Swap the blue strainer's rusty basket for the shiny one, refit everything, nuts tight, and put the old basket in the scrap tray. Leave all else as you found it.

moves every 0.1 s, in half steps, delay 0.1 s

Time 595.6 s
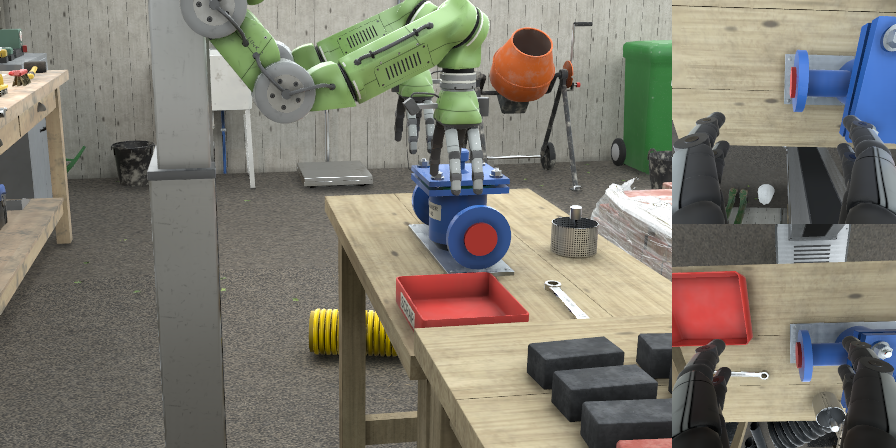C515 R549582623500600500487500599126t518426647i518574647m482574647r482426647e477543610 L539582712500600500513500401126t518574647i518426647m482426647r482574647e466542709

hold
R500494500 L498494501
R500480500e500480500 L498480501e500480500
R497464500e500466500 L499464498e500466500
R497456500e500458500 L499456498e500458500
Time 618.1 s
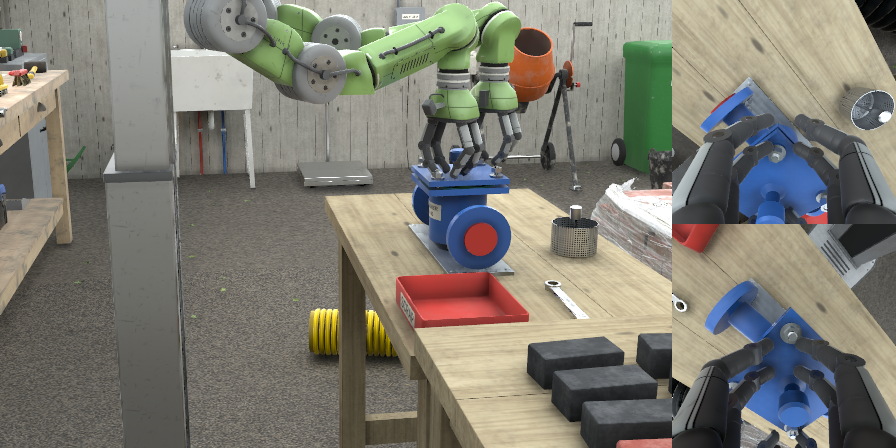C515 R550585657500600500421500561027t518482646i518524648m482519647r482481647e483537617 L574586689500600500582500443022t518519647i518481647m482476648r482519647e497529699

R442498431i500494498 L443498425m500506498
R450500467 L452498463m500502499
R467504508i500499500 L466498507500498500500i500503499
R502502545 L499502544
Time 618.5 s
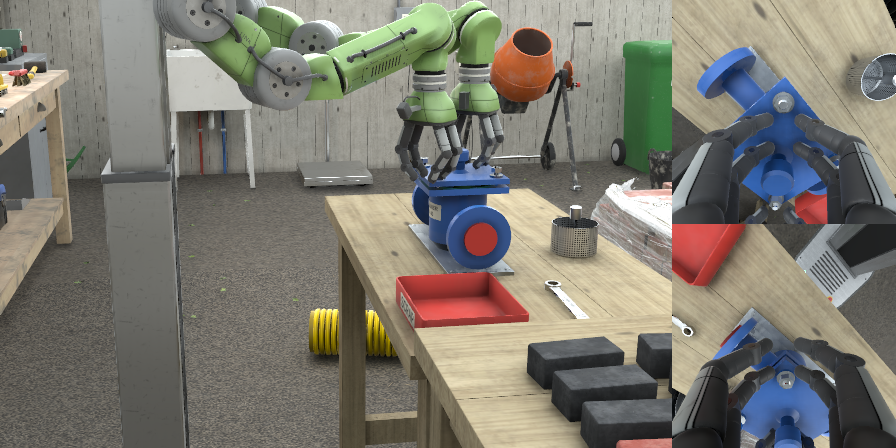C515 R539585648501600501421500561022t518481646i518519646m482519647r482481647e474538611 L563585680501600501583500444022t518519647i518481647m482481646r482519647e489532697

R533500565e548488534 L530502567e507500510
R548500572 L545500576
R547498564 L545500568
R542496529t500501500 L542498532
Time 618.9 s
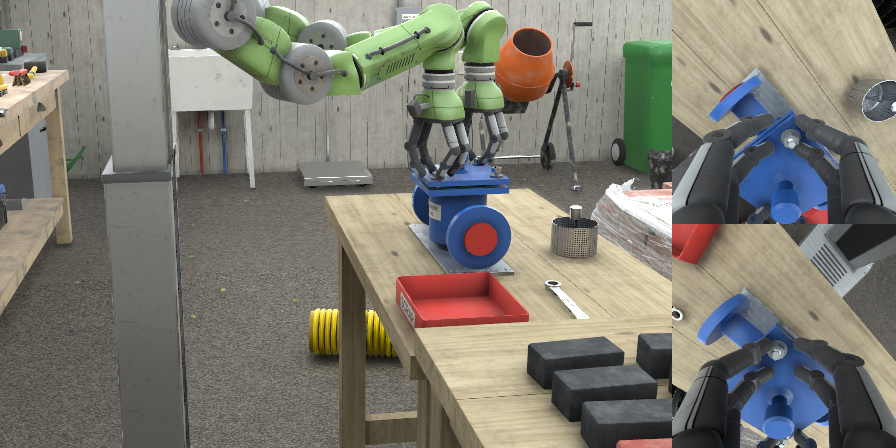C515 R548586661500600500421500561025t519478647i518519647m482519647r482481647e485536619 L572586693500600500583500444022t518519647i518481647m482481646r482522647e495531701

R529496489t500504500 L530498491
R498498455t500501500 L500496458
R465498436 L468496437
R448500429i500498499 L450498428
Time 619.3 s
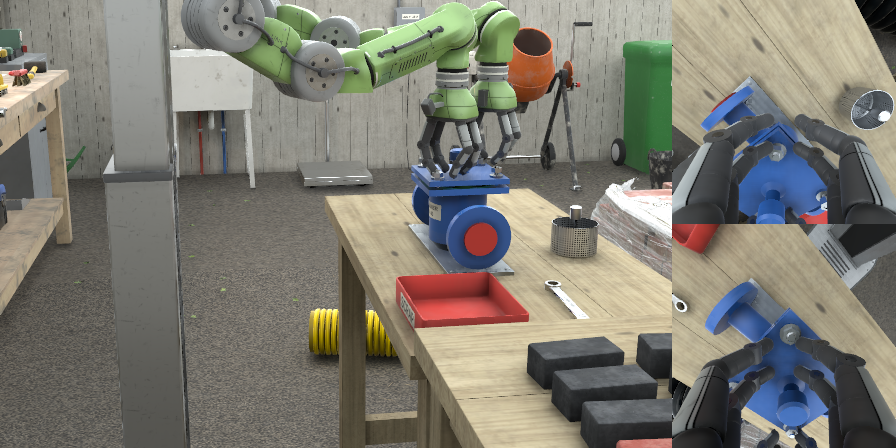C515 R549585656500600500421500561027t519481647i518524648m482519647r482481647e483536617 L573586688500600500583500444022t518519647i518481647m482477648r482519647e496530699

R447498435i500494498 L449496431m500505499
R452500470i500498499 L453498467
R465502510 L466500507
R499500544 L497502541
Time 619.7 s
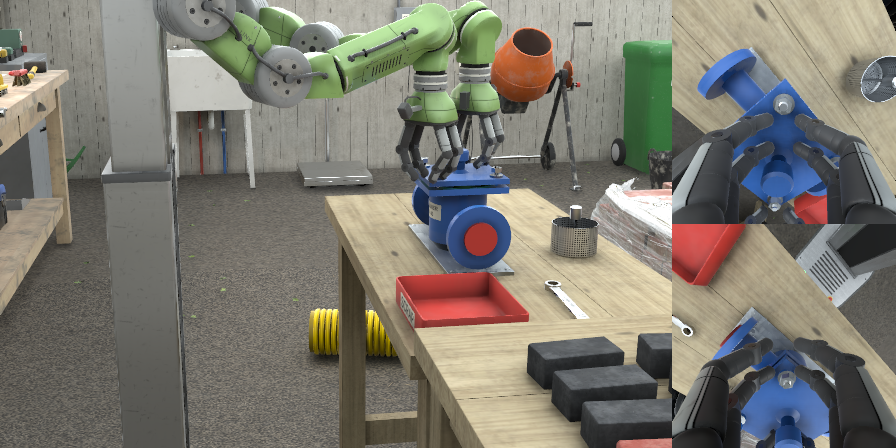C515 R539585649500600501421500561022t519481647i518519646m482519647r482481647e474537611 L563585680501600501583500444022t518519647i518481647m482481647r482519647e489533697

R532500563 L527500564
R546498570 L547498574
R549498566 L546502570
R543498531 L543498533
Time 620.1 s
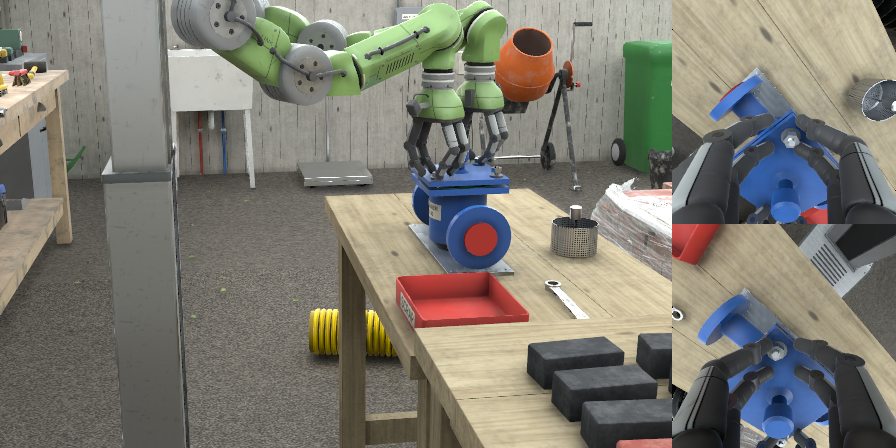C515 R548585661500600500421500561025t519478647i518519646m482519647r482481647e485536619 L572586693500600500583500444022t518519647i518481647m482481647r482522648e495531701

R530498491t499504499 L530498494
R498496455t500501500 L499496457
R463498436 L467496435
R448498429i500499500 L450496425m500501500
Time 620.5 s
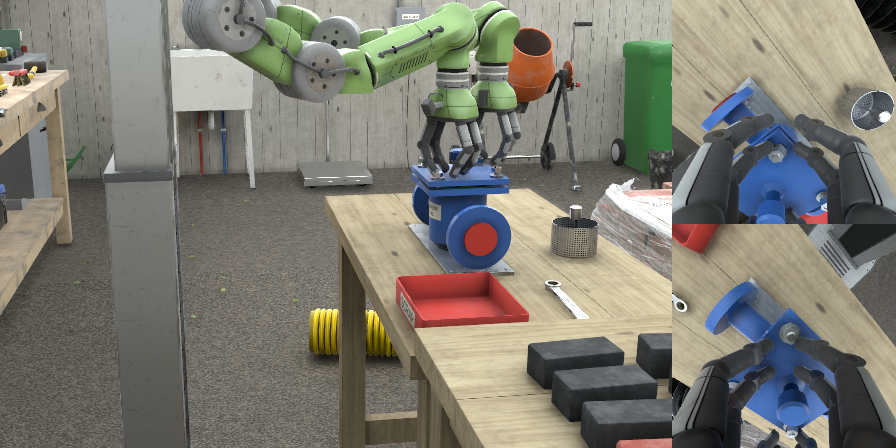C515 R549585656500600500421500561026t518481647i518523647m482519647r482481647e483537617 L573586688500600500583500444022t518519647i518481647m482476648r482519647e496530699

R446498433 L449496431m500505499
R452500470 L453500467
R465502510 L464500508
R499502544 L496502544
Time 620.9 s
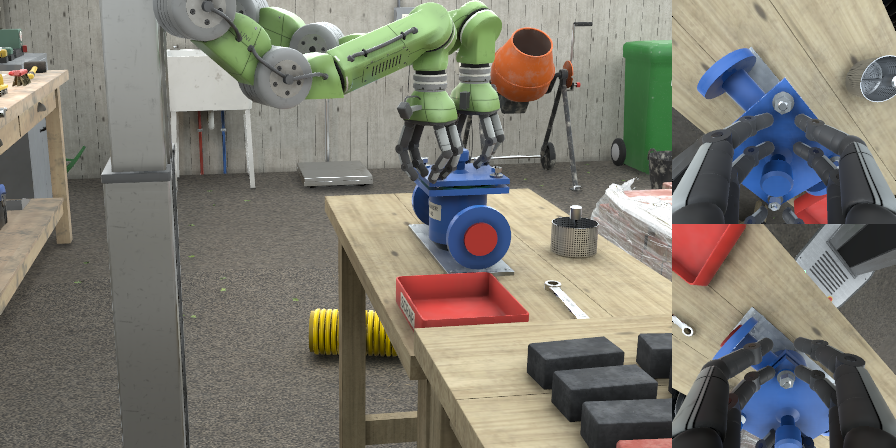C515 R539585649500600501421500561022t519481647i518519647m482519647r482481647e474538611 L563585680501600501583500444022t518519647i518481647m482481647r482519647e489533697

R532500563 L530500564
R548498572 L547500574
R550498565 L546502570
R543496531 L543498533
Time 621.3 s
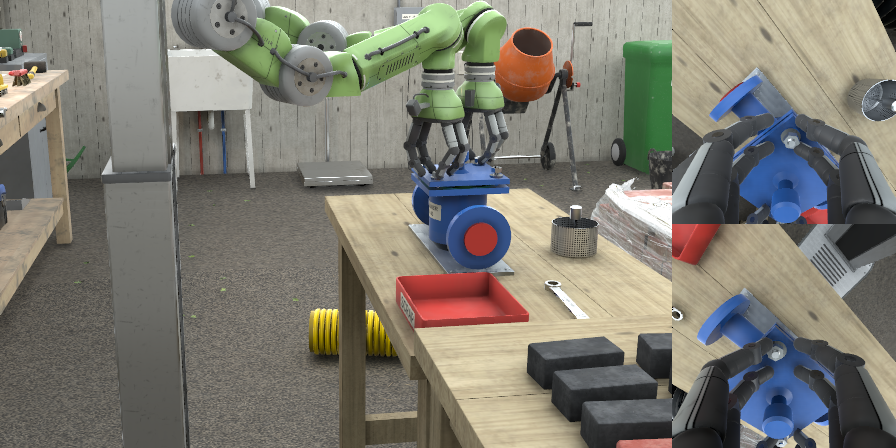C515 R548585661500600500421500561025t519478647i518519647m482519647r482481647e485537619 L572586693500600500583500444022t518519647i518481647m482481647r482523648e495531701

R530496491t499503499 L530496494
R498498455 L499494457
R465498436 L467496435
R448498429 L450498425
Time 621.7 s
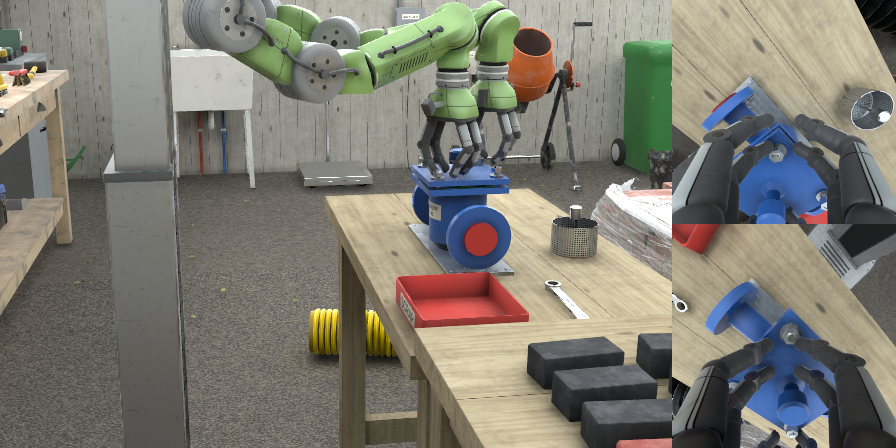C515 R549585656500600500421500561027t518481647i518524648m482519647r482481647e483537617 L573586688500600500583500444022t518519647i518481647m482477648r482519647e496530699

R447498435 L449498431
R452500470 L453498467
R465502510 L464500508
R499500544 L496502544
